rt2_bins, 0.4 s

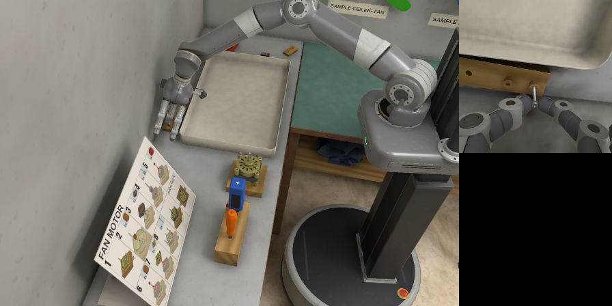R 804 -194 68, 29 3 -96, 4 100 5, 6, tips 0 -16 176, 30 111 167, 0 13 178, -30 112 167. Camera 572 1062 1255, 0 -67 -74, -100 -4 3

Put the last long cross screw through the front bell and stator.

0 123 133 155 128 126 125 255 128 128 128 128 128 128 128 128 128 128 128 128
